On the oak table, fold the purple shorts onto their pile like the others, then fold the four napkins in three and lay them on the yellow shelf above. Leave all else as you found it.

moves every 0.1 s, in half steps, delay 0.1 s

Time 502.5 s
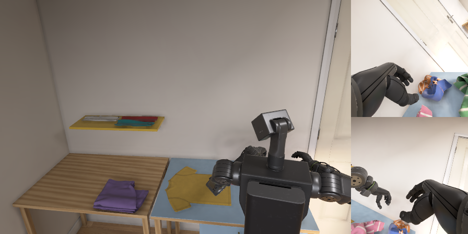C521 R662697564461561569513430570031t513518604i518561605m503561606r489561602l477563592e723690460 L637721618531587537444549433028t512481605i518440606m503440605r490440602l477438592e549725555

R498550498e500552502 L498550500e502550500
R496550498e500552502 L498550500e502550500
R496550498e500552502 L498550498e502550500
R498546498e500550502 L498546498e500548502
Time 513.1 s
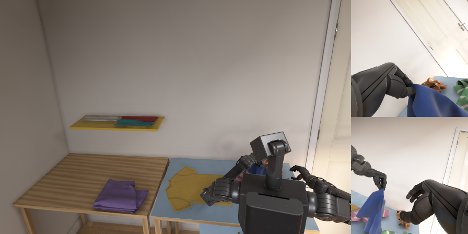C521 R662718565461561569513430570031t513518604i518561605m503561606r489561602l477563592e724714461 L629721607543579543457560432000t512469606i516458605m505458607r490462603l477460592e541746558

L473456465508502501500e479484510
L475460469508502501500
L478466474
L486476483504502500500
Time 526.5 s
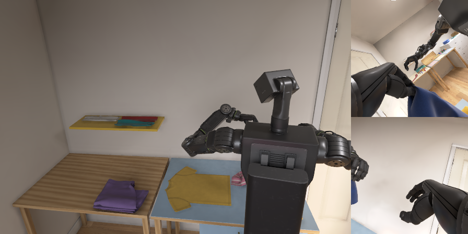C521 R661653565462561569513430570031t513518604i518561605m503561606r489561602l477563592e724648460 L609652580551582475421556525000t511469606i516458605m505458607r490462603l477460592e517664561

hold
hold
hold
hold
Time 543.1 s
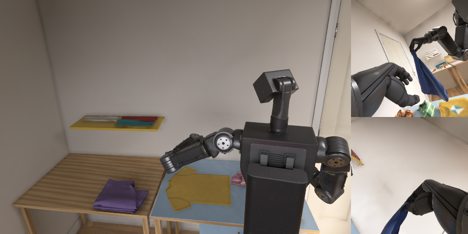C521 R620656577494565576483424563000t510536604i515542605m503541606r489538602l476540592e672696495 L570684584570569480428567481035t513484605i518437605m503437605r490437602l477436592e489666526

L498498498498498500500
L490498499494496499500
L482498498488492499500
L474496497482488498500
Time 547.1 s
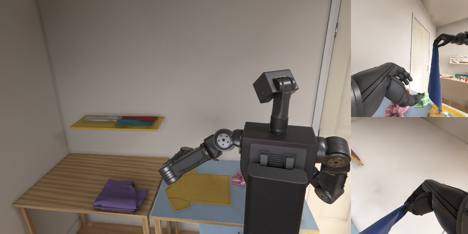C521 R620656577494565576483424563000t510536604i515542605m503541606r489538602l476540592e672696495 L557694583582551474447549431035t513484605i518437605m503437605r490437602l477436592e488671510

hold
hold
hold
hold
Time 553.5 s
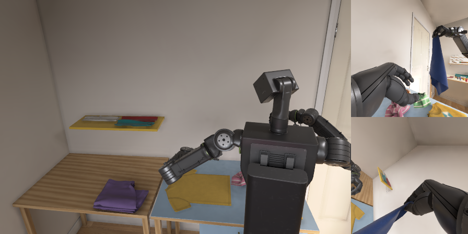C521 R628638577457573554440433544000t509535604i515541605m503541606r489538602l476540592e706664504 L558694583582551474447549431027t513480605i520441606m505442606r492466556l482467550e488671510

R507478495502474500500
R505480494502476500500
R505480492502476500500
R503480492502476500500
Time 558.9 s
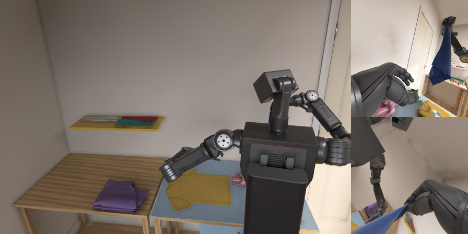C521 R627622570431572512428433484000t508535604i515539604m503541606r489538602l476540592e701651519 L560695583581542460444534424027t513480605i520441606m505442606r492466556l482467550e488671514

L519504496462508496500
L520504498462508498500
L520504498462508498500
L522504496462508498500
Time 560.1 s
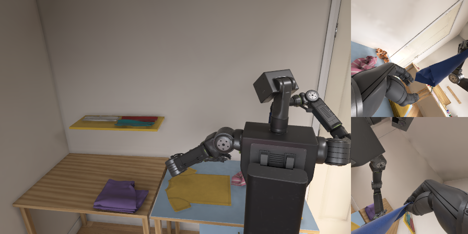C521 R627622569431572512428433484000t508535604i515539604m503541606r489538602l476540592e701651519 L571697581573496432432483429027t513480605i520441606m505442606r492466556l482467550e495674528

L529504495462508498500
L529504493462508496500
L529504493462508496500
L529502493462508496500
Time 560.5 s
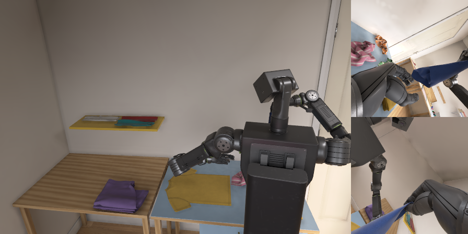C521 R627622570431572512428433484000t508535604i515539604m503541606r489538602l476540592e701651519 L575697581570480431429470437027t513480605i520441606m505442606r492466556l482467550e498676531

L531502493460508498500
L531502493460508498500
L531504491462510498500
L531502493462510496500
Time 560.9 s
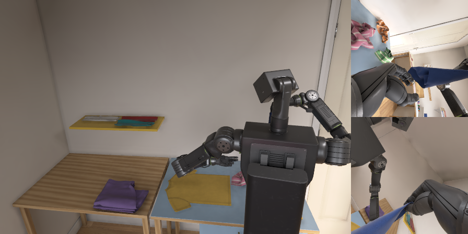C521 R627622569431572512428433484000t508535604i515539604m503541606r489538602l476540592e701651519 L581697580565460435424456451027t513480605i520441606m505442606r492466556l482467550e502679533

L531502493462508496500
L531502491462508498500
L531502491462508498500
L533502491460508498500
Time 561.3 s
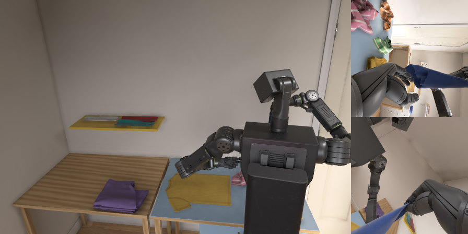C521 R627622569431572512428433484000t508535604i515539604m503541606r489538602l476540592e701651519 L586697579560444443421448467027t513480605i520441606m505442606r492466556l482467550e507682535

L535500491460508496500
L535500491462508496500e521512508
L537498492462508496500e521512506
L537498490462510498500e526516501
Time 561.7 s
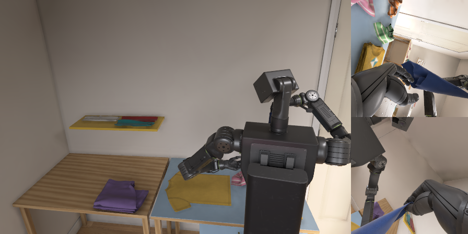C521 R627622569431572512428433484000t508535604i515539604m503541606r489538602l476540592e701651519 L592697579556430455418444484027t513480605i520441606m505442606r492466556l482467550e510684535

L539496490460510498500e531524491
L539496490460508496500
L541496490462508496500e531526487
L543494490462508496500e534526485
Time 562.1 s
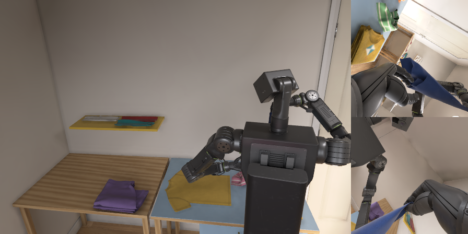C521 R627622569431572512428433484000t508535604i515539604m503541606r489538602l476540592e701651519 L599696578552420471417445503027t513480605i520441606m505442606r492466556l482467550e515688534

L543494490462508498500e536528481
L543492490460508498500e536528477
L543492488460510498500e539526476
L545492488460510496500e539526476
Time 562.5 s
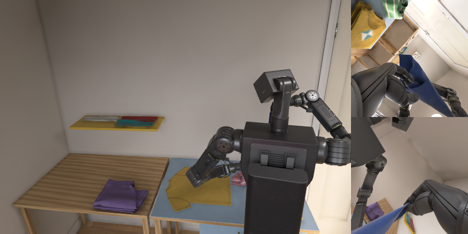C521 R627622569431572511428433484000t508535604i515539604m503541606r489538602l476540592e701651519 L606695578550414488416449520027t513480605i520441606m505442606r492466556l482467550e521692531

L545492490462508496500e539524476
L539492492468506497500e534520479
L529494493476506498500e526514482
L517496494486504499500e517508490
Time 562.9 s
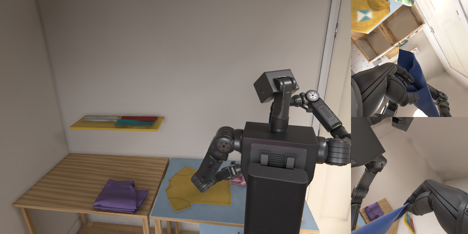C521 R627622569431572512428433484000t508535604i515539604m503541606r489538602l476540592e701651519 L614694577547412504417457535027t513480605i520441606m505442606r492466556l482467550e527697527

hold
hold
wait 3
L498498500
L498500500
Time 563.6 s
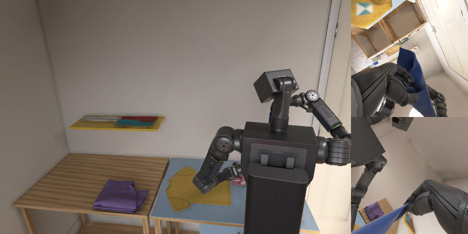C521 R627622569431572512428433484000t508535604i515539604m503541606r489538602l476540592e701651519 L615694576547412508417459537027t513480605i520441606m505442606r492466556l482467550e529698525

hold
hold
hold
L500498498504498500500t500496500i500504500m500503500
L500498500508498501500t500495499i500503499m500503499
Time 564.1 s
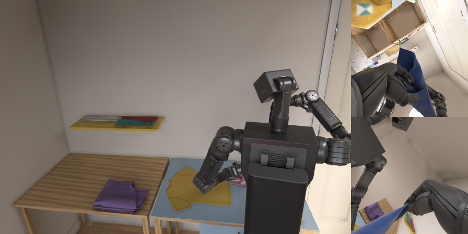C521 R627622569431572512428433484000t508535604i515539604m503541606r489538602l476540592e701651519 L615694577547412508417459537027t513480605i520441606m505442606r492466556l482467550e529698525

L502498502512496501500t501490498i500506498m500505498r500500498l501500498
L504496504516496502500t500499500i500502500m500501500r500500499l501500500
L505496507518494500500t500496500i500503500m500502500l500500499
L506494505520494500500t500492498i499505499m500504499r500500498l500500498
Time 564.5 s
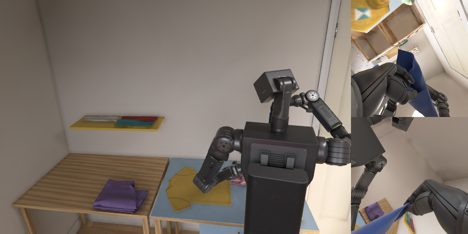C521 R627622569431572512428433484000t508535604i515539604m503541606r489538602l476540592e701651519 L615694577548412504417456534015t513473603i520446604m505446604r492466555l482467549e530698526

L506494503520494500500t500502500i500499500m500499500r500500501l500500501
L506492503520494502500t500505501m500498501
L506492503520494502500
L506490503520494502500
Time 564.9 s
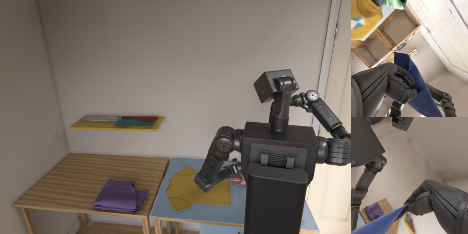C521 R627622569431572512428433484000t508535604i515539604m503541606r489538602l476540592e701651519 L617693578548412494416452525014t513473604i520447605m505446605r492466555l482467550e531698528

L508490503518494500500
L508490503518494500500
L510488503520494500500
L510486501520494500500
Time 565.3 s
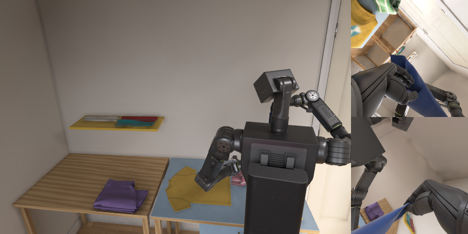C521 R627622569431572512428433484000t508535604i515539604m503541606r489538602l476540592e701651519 L618692579549414486415449516018t513476604i520446605m505445605r492466556l482467550e532697529

L512480499520494502500
L514472497518496502500
L515464493514496501500
L511458493510498499500
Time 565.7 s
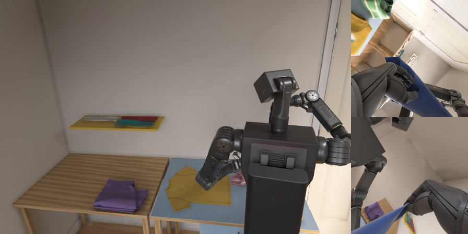C521 R627622569431572512428433484000t508535604i515539604m503541606r489538602l476540592e701651519 L620689579550416478415448507018t513476604i520446605m505445605r492466556l482467550e533697530

L507460493
L503466492
L501478492
hold
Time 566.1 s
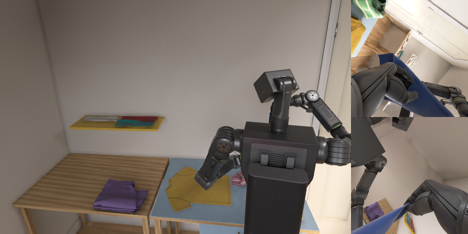C521 R627622569431571512428433484000t508535604i515539604m503541606r489538602l476540592e701651519 L622682578550417474415447503018t513476604i520446605m505445605r492466556l482467550e532696531

hold
L498498498
hold
hold
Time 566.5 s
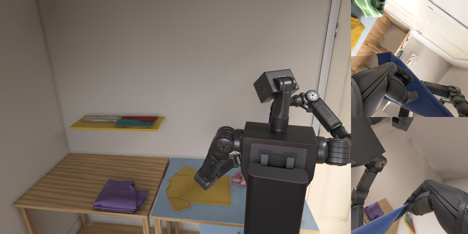C521 R627622569431572512428433484000t508535604i515539604m503541606r489538602l476540592e701651519 L622681578550417474415448503018t513476604i520446605m505445605r492466556l482467550e531696531

hold
L500496498t500497500i500502500m500503500
L500494498t500495500i500504500m500505500
L502492498m500505500
L502492498t500496500i500504500m500506500
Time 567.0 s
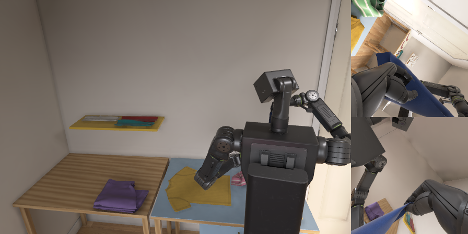C521 R627622569431572512428433484000t508535604i515539604m503541606r489538602l476540592e701651519 L622680578550417474415448503012t513473604i520448605m505449605r492466556l482467550e531696531

L500494496t500496500i500504500m500506500
Lt500496500i500504500m500506500
Lt500496500i500505500m500506500
Lt500496500i500505500m500506499
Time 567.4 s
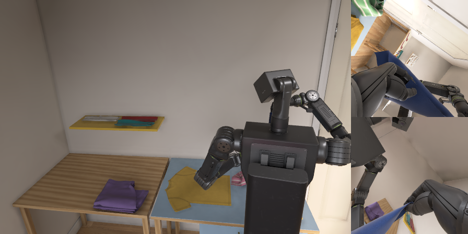C521 R627622569431572512428433484000t508535604i515539604m503541606r489538602l476540592e701651519 L622679578550417474415448503001t513468604i520453605m505456606r492466556l482467550e531696531

Lt500495500i500505500m500505499
Lt500494500i500505499
Lt499493499i500506498
L500498498t500492498i499503499m499504498
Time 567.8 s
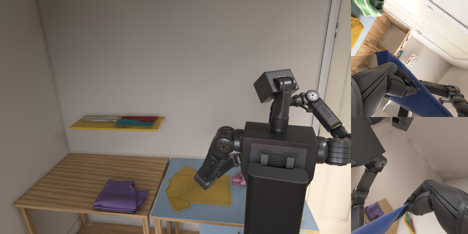C521 R627622569431572512428433484000t508535604i515539604m503541606r489538602l476540592e701651519 L622679578550417474415448503000t513467606i521457606m506458606r492466556l482467550e531696531

Lt500488495i498505498m499507496r500500499l500500499
Lt501482493i497507497m499510495r500500497l500500498
Lt501481492i497508497l501500498
Lm498509495l501500498
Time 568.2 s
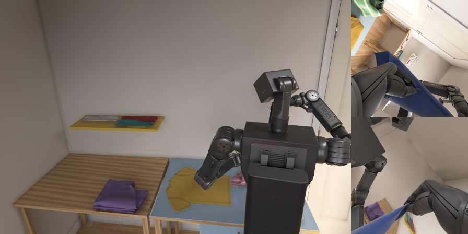C521 R627622569431572512428433484000t508535604i515539604m503541606r489538602l476540592e701651519 L622679578550417474415448503000t513466605i521459605m507460606r492466554l482467549e531696531

Li497508497r500500498l501500498
Lm498509495r500500498
Lr500500498l500500498
Lr500500498l500500498
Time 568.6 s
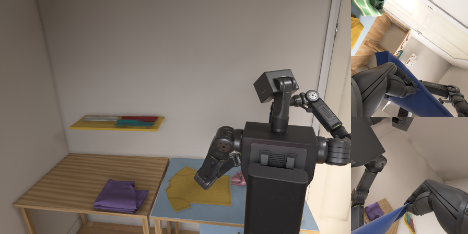C521 R627622569431572512428433484000t508535604i515539604m503541606r489538602l476540592e701651519 L622679578550417474415448503000t512466605i520459605m506460606r492466551l483467547e531696531

Lt502481493r500500498
R498500496500502500500 L496498498504498502500r500500498l500500498
R500500496500506500500 L492500499508494503500r500499498l500499498
R500504496498510500500 L486500501514490503500
R503506494498516500500 L478498502521484506500
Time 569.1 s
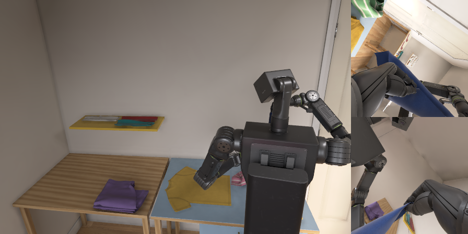C521 R627622569431572512427433485000t508535604i515539604m503541606r489538602l476540592e701651518 L622679578551418473415447501000t513466605i520459605m507460606r492466549l482467544e530696531

R503508494498520502500 L474496503527480507500r499499499l500499499
R505508494498524502500 L469496505529478509500
R504508496498524502500 L471498505531476509500r500499499
R506508497498524500500 L471496505531476507500r500499499
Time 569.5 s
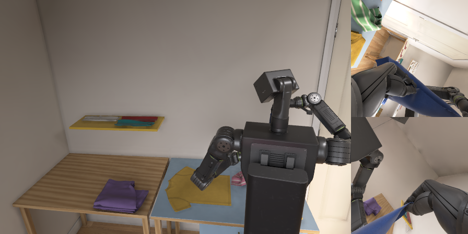C521 R628623569433571519427432494000t508535604i515539604m503541606r489538602l476540592e704652514 L618680579558425468419444484000t513466605i520459605m506460606r491465547l482465543e526695529

R506510497498524500500 L473496505531476507500e469492487
R504510496498524500500 L473496505531476507500e469492487
R504510496498522502500 L473494505531476509500r500499500e474494483
R504508496498522502500 L473494505529476509500e478496480
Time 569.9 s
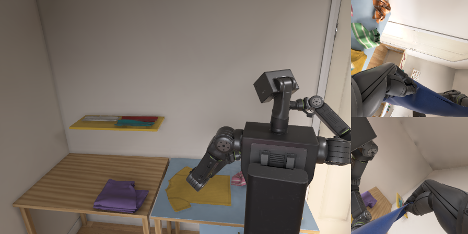C521 R629625569436572528427432506000t508535604i515540604m503541606r489538602l476540592e708653509 L613679580566435463425445462000t513466605i520459605m506460606r492464547l482465543e520694526

R504510496498524502500 L476492504529476507500e480498478
R504510496498524500500 L478494504531476507500
R504510496498524500500 L477492506531476507500
R506510497498524500500 L477492506531476509500
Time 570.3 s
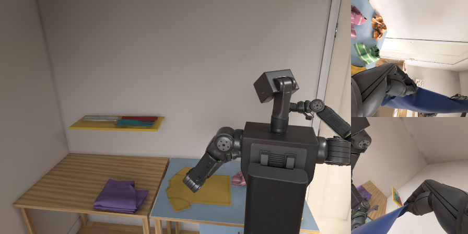C521 R630627570440572536429432518000t508535604i515540604m503541606r489538602l476540592e712653504 L609679581575445463435451442000t513466605i520459605m506460606r492464547l482465543e516693522

R506510499496524502500e521484472 L479492506529476507500
R506510499498524502500 L479492506529476507500
R504510498498522502500 L481492506529476507500
R504510496498522502500 L481492506531478509500
